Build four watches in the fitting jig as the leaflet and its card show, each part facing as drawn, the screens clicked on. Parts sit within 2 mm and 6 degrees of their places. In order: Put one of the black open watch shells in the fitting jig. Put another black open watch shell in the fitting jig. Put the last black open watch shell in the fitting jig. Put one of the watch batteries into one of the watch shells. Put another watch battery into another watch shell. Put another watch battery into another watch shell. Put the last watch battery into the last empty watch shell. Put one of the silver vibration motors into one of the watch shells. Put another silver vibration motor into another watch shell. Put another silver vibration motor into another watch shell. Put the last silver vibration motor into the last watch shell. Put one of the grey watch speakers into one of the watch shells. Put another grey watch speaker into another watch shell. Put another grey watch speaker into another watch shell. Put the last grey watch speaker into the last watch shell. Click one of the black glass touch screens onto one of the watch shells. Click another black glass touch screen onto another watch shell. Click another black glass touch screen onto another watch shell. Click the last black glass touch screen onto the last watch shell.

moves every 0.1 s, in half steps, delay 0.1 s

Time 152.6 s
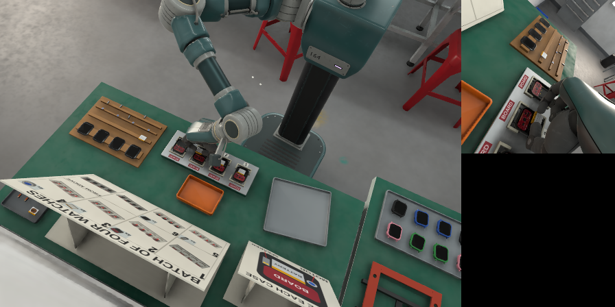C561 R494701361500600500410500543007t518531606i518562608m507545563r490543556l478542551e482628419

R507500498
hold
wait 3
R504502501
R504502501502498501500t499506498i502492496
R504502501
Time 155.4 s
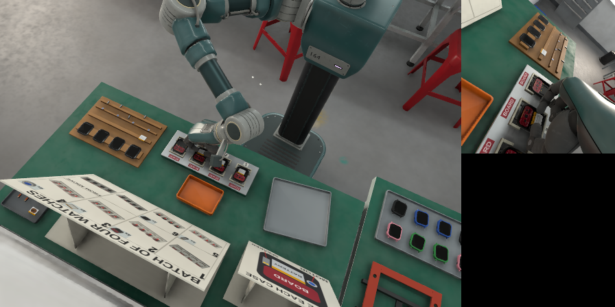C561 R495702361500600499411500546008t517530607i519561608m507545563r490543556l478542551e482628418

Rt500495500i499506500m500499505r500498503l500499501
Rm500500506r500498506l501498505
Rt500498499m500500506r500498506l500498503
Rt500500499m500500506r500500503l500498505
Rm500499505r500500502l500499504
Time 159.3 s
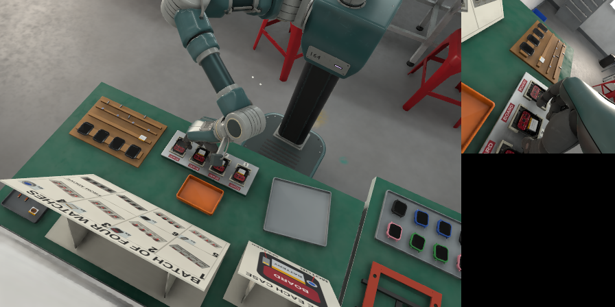C561 R494696358500600500410500544034t515513624i515580626m507543574r490540566l479539560e484622417

R502500501t500499500i500499500m499500500r500500501l500500499
R502506501t500504500i500495500m499500500r499500500
R504512501t500498500i500502500m500500502r500500501l500500501
R504514501
R504514501
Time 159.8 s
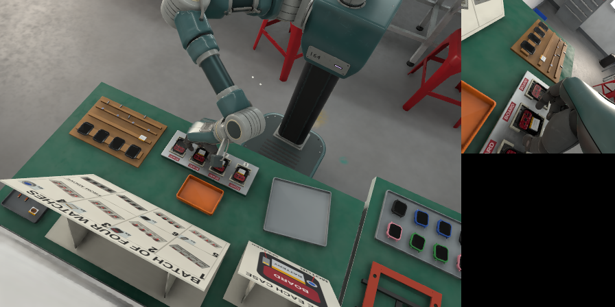C561 R494698358500600500410500544029t515516624i515577625m506543574r490540566l479539559e484623417

R502512501
R502508501
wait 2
Rt500503500i499498500
Rt500505500i499492500
Rt500505500i500490500
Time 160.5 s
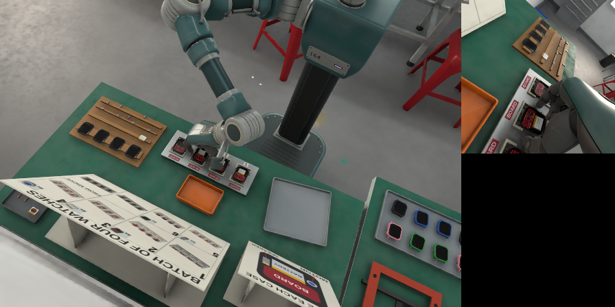C561 R494700358499600500410499544031t515515624i515579625m506543575r490540566l479539559e484624416

Rt500504500i500495500
Rt500504500i500496500
Ri501500500
Rt500500501
Rt500502500i500495499m500500499
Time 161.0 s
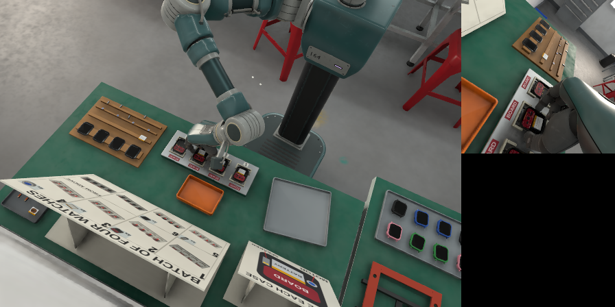C561 R494700358499600500410499544022t515521624i515572625m506543575r490540566l479539559e484624416

Rt501507499i501491499m500500497r500500497l500500498
Rt501508498i501491498l501500497
Rt501509498i501491498m500500497r500500497
R502498501i501491498m500500497r500500497l501501497
R502488501t500508499m500500497r500500497
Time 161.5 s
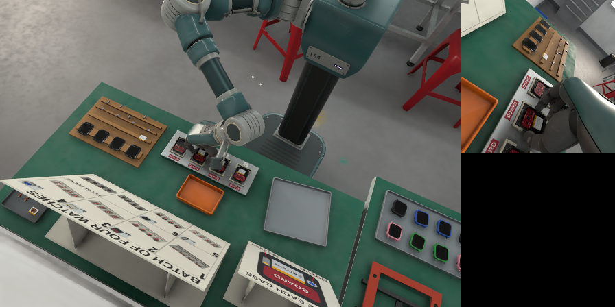C561 R494700358500600500410500544020t515522624i515570625m506543571r490540563l479539557e484624416

R502478501m500500497r500500497l500500498
R503478499510500495500m500500497r500500497l500500498
R501486498524500491500
R502492494531500489500m500500497r500501498l500501498e525492466
R502492494531500489500e530484463
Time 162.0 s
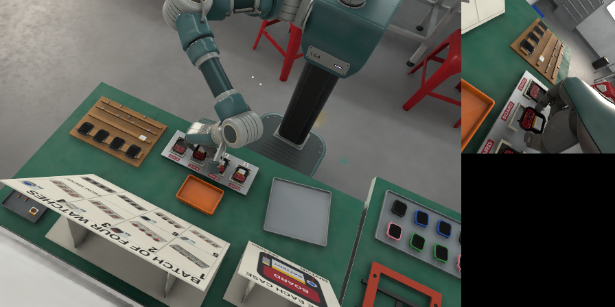C561 R494696359504599511410499544020t515522624i516570625m506543566r491540558l479540553e485623415

R501490496531500489500e528494465
R501492498531500489500m500501498r499501499l500501499e530498463
R499496497529500488500e533498462
R501492496526500489500
R503494499517500493500m500501499r500501499
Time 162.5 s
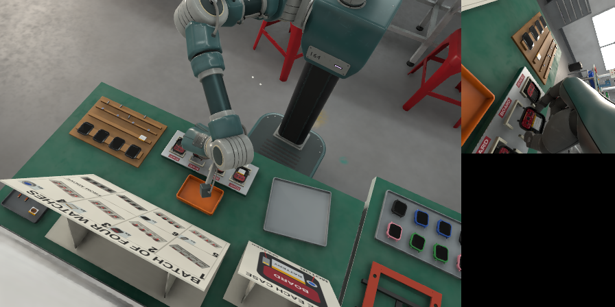C561 R494694358515591538410497544021t515522624i516570625m506544563r490542557l478541551e494621405

hold
hold
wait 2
R503500499
hold
R502502501
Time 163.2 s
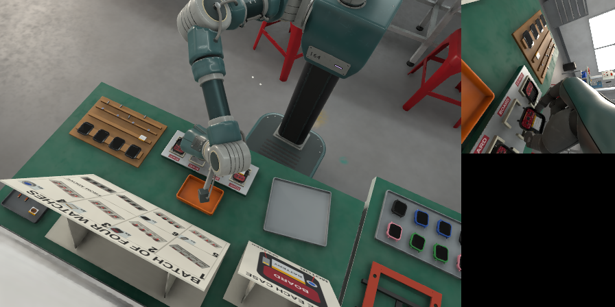C561 R494694358517589543410496544021t515522624i516570625m506545562r490542556l478542551e496622402

R501504503
R501504503
R504502501499500502500
R504502501490500505500
R503502503479500508500
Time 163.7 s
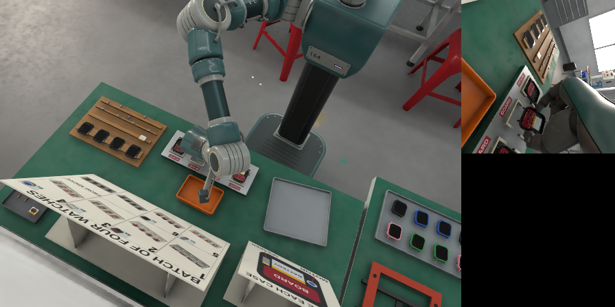C561 R494695358517589543410496544021t515522624i516570625m506545562r490542556l478542551e495622402

R505500506471500512500
R505500506467500513500
R505500506464500514500
R505500506466500515500
R505502506469500511500
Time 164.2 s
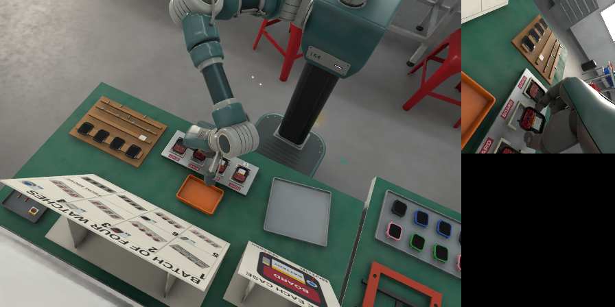C561 R494696358507598518410498544021t515522624i516570625m506545562r490542556l478542551e490618411

R503502505474500509500e488490524
R503502503486500506500
R504502501
R502502501
R502502501
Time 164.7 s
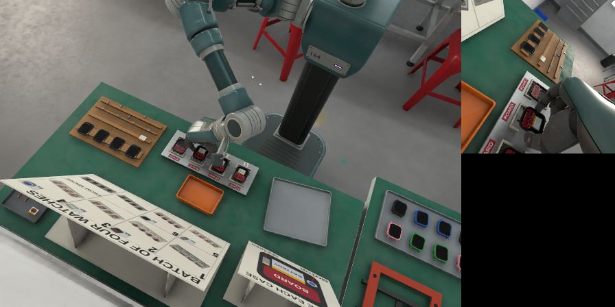C561 R494697359500600499410500544021t515522624i516570625m506545562r490542556l478542551e488615416

hold
R502500501
R502500501
R502502501
hold
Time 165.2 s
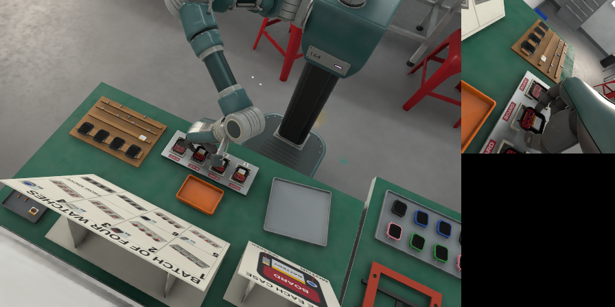C561 R494697358500600500410500544021t515522624i516570625m506545562r490542556l478542551e488616415

R502500501499500502500
hold
R504498501
hold
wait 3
R502500501500502500500
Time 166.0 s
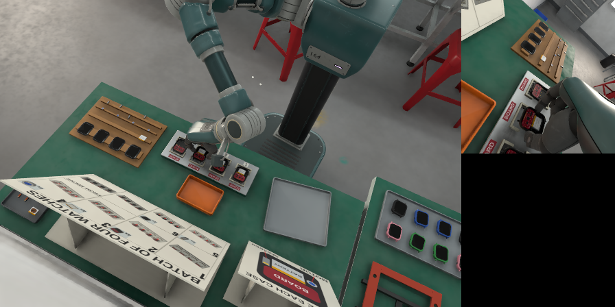C561 R494698359499600499410500544021t515522624i516570625m506545562r490542556l478542551e488616415

R501502503
R501506503
R502508501
R502508501
R502506501
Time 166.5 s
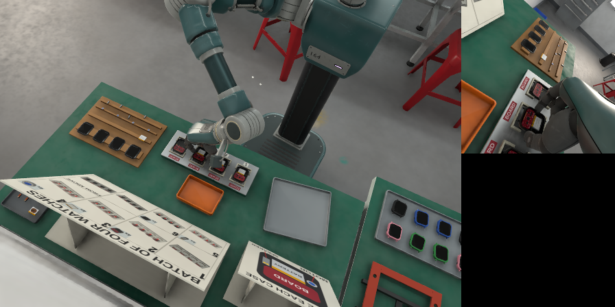C561 R494699359500600499411500545021t515522624i516570625m506545562r490542556l478542551e488616415

R502506501
R502506501
R502498501
hold
hold
hold
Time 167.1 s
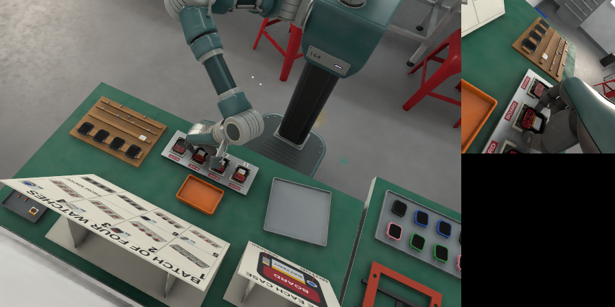C561 R494700359500600499411500545021t515521624i516570625m506545562r490542556l478542551e487617415

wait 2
R504500501t501508499i501493499r500501500
Rt500503500i500497500
Rt500499500i500501500r500499500
Rt500499500r500499500
Rt500498500i500502500
Rt500498500i500502500
Rt500496500i500504500
Rt500496500i500504500
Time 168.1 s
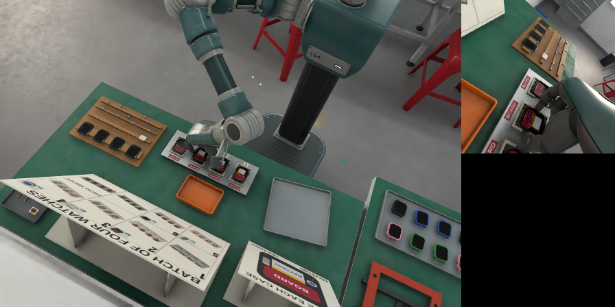C561 R494700359499600499411500545025t515519625i516572625m506545562r490542556l478542551e487617415

Rt500496500i500504500
Rt500497500i500503500
R502498501
R502494501
R502488501t500500499
R502478501t500501500i500499500m500499505r500500503l500499501
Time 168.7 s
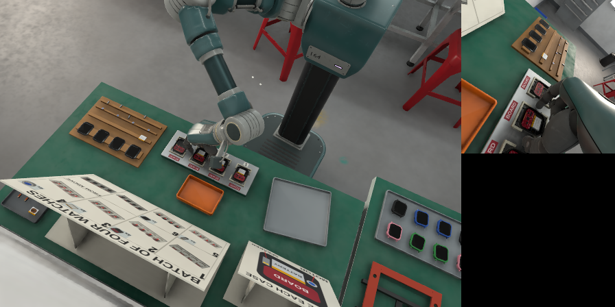C561 R494700359499600499411500545032t515515625i515577625m506545562r490542556l478542551e487617415

R502472501t500502500m500498507r500499504l500498505
R504478501i499500500m500499508r500499507l500499504
Rm500500506
R502498501m500500505r500499504l500500502
Rr500500502
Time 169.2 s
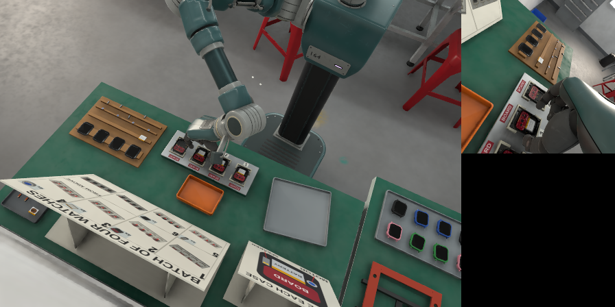C561 R494695359500600499411500545029t515516624i515577625m506544571r490541563l478540555e488615416

Rr500500502
Rt500498501i500503501l501500501
Rt500490502i500512502
Rt500481500i500521500l501500501
Rt501477498i501523498l500500501
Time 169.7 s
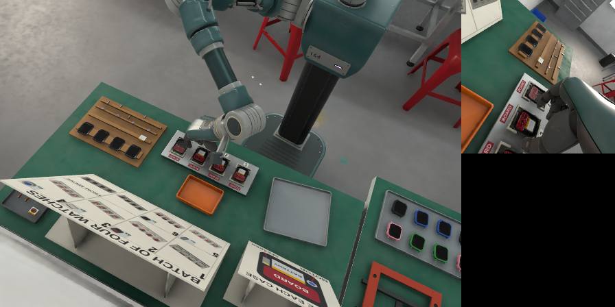C561 R494695359500600499411500545040t515510626i514586627m506543574r490540566l479540558e488615416

Rt501481497i501516497l500500501
Rt500489498l500500501
hold
Rl500499501
Rt500502501i500498501
R488496505t500507502i500493502
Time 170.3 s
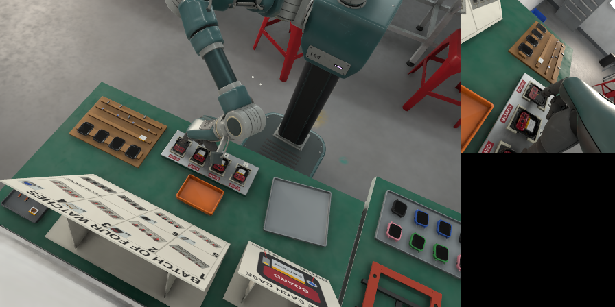C561 R494695359500600499411500545072t515488623i515606624m506543574r490540566l479539559e488615416

R469494511500502500500t500512501i500489501
R445494523t500513501i500488501
R426496529t500510500i499488494
R410496535i499488487
R403498537500502500500i501488483
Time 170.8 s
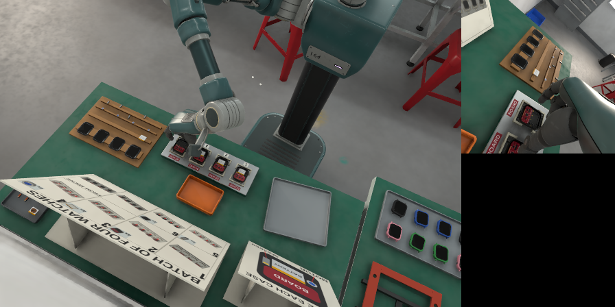C561 R480694364500600500411500546046t515504627i515587622m506543574r490540566l478539560e483615424

R410504535t500500497i502490488
R419512531t501504493i502490495e474532544
R435520526t501510485i501492499
R450528520t500511484e484532524
R469526513499502502500t500510488e488532513
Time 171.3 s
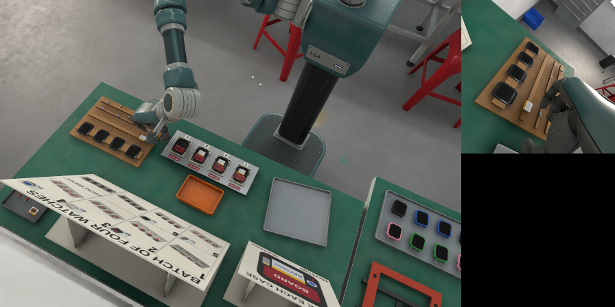C561 R458698372501600500411501546029t516513614i517570608m506543574r490540566l478539560e476621437

R481520509t501509495i500499500e491526510
R490510505t501506499i500499500e495518503
Rt500500499i501497499m500500499r500500499l501500499
Rt500500499i500499500m499500500r499500500l501500500
Rm500500501
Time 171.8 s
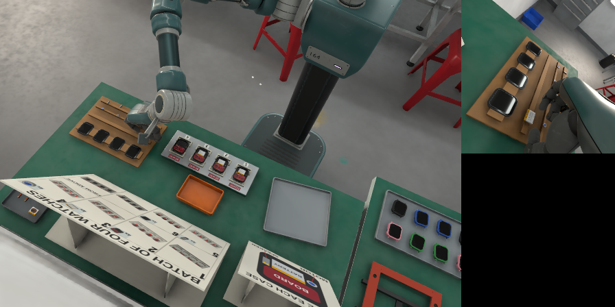C561 R453702373500600500412500547019t517521606i518567607m506543574r490540565l479539559e474626439

Rt500503500i500498500m500500499r500500499l500500499
R502500501t501503501i500501500m500501500r500500501l500500501
R499504497t500501500i500499499r501500500l500501500
R494510494t500502500i499502500m500500501r500500501l500500501
R494512494t500501500i500501500
R495512494502500501500
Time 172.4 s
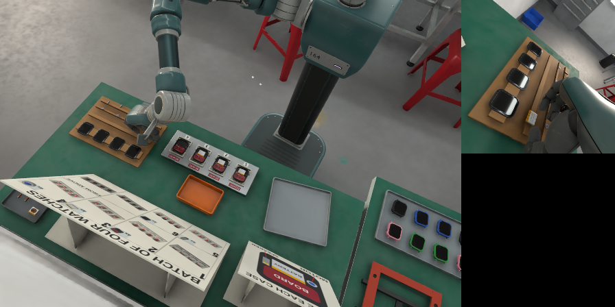C561 R452703373500600499412500547016t517524606i517567607m506544574r490540566l479539559e474627439

R499508497
R502506501
hold
hold
Rt500501500i500499500
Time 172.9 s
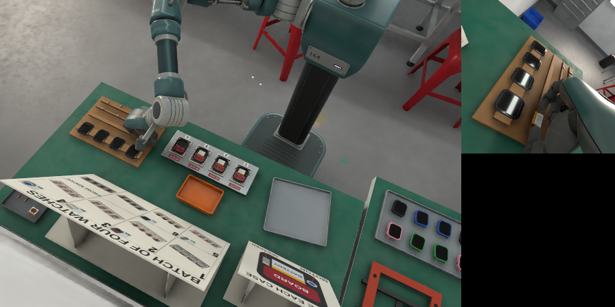C561 R452705372500600500412500547016t517525606i517568607m506544574r490540566l479539560e474628437

Rt500505500i500496500
hold
Ri500496500
Rt500502500i500495500
hold
Rt500502500i500497500
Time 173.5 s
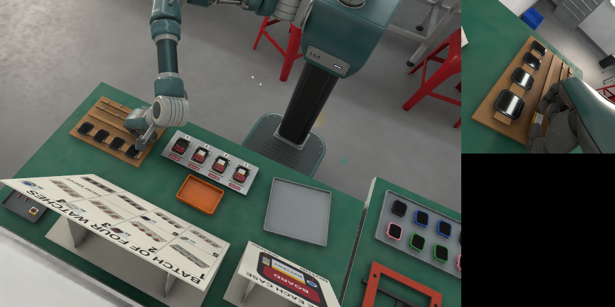C561 R452705372500600500412500547008t517530606i518563608m506543574r490540566l479539560e474628437

Rt500498500i500499500
Rt501501499i501498499m500500499r500500499l500500499
Rt501503498i501495498m500500497r500500497l501500497
Rt501506497i501494497
Rm500500497r500500497l501501497
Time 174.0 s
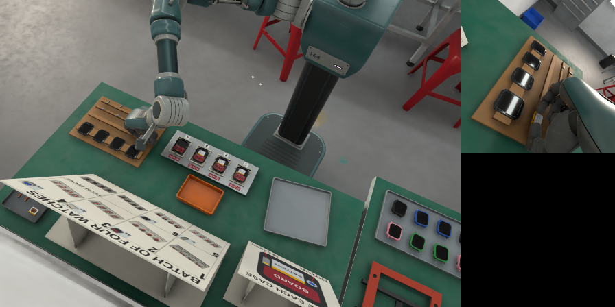C561 R452705372500600500412500547007t518531606i518561608m506543572r490540564l479539558e474628437

Ri501493497m500500497r500500497l501501497
Rm500500497r500500497
Rm500500497r500500497l500500498
hold
R511488499m500500497r500501497l500500498
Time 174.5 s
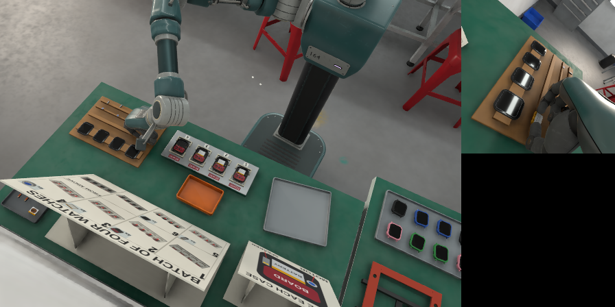C561 R452705372500600500412500547007t518531606i518562608m506544568r490540560l479540554e474628437

R522472496
R542468492500498500500i501492496m500500497r500501498l500501498
R560474489
R566486489500498500500t499505497m500501498r500501499
R564494490
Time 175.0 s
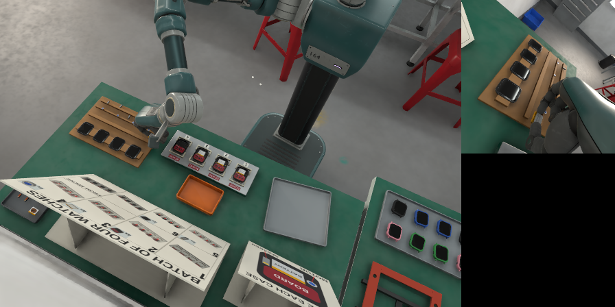C561 R461699370500600500411500546007t518531606i518562608m506544564r490541557l478541552e475625436

R559500493m500501499r499501499l500501499
R552502493500498500500
R544504493
R540506493
R533506496501498498500
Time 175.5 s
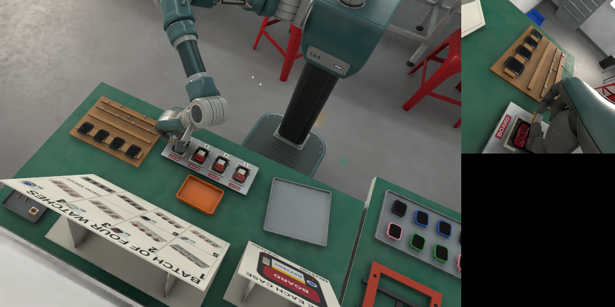C561 R475700368499600500411499545007t518531607i518562608m506545563r490542556l478542551e477624431

R528506496
R520504498
R515504498500498500500
hold
hold
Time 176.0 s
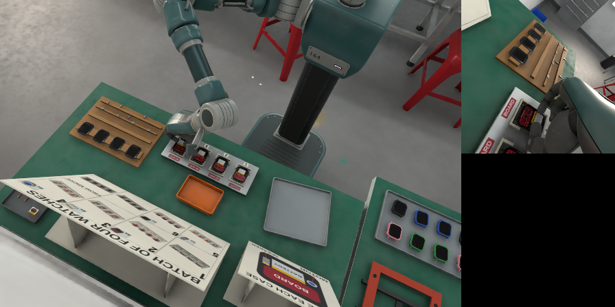C561 R480702367500600500410500544007t518531607i518562608m506545563r490542556l478542551e478625428

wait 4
R503500499
R503500499502502501500
hold
R504500501500500500500
hold
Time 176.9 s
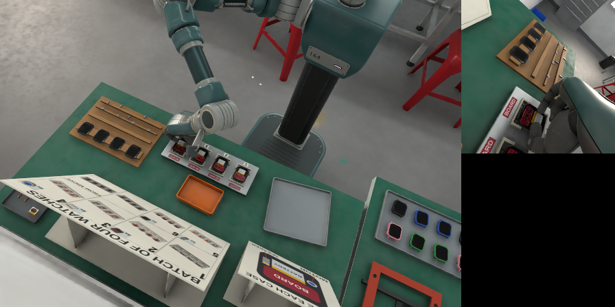C561 R480702367500600501410500544007t518531607i518562608m506545563r490542556l478542551e478625427

hold
hold
hold
R502498501497500501500
hold
R501498503497500501500
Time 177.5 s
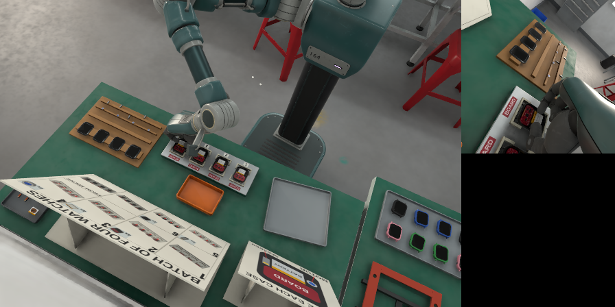C561 R480702367500600500410500544007t518531607i518562608m506545563r490542556l478542551e478625428

hold
hold
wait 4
R503500499502500501500
R503500499504500499500
hold
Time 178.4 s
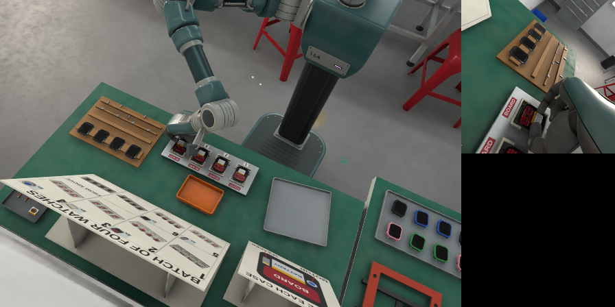C561 R480702367500600500410500544007t518531607i518562608m506545563r490542556l478542551e478625428

hold
Rt499505498i502492496r500501500
hold
hold
hold
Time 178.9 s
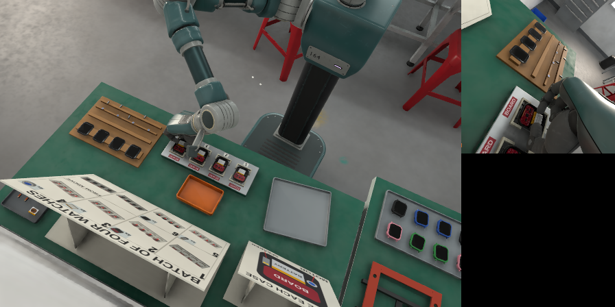C561 R480702367500600501410500544007t517531607i519561608m506545563r490543556l478542551e478625428

hold
R501498503497504501500
R501498503496506501500
R502498501497504501500
hold
